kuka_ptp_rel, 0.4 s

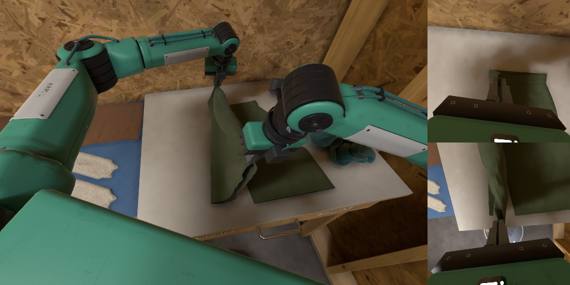R joints 77 22 -68 130 81 -99 76, 392 10 365, 12 25 -96, 47 -87 -17, 2. L joints 88 28 -91 74 69 -84 70, 767 205 280, 28 18 -94, 38 -92 -6, 6. Torso joints 660. Base. Head 17 52. Camera 128 23 735, 59 18 -79, 29 -96 0

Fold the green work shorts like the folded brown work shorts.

R: PTP_REL {A1 -3.32, A2 11.86, A3 4.00, A4 0.47, A5 1.85, A6 1.80, A7 -1.26}
R: GRIP(0.0)
L: PTP_REL {A1 0.39, A2 -6.21, A3 -1.75, A4 -5.68, A5 -1.27, A6 1.26, A7 -0.69}
L: GRIP(7.2)
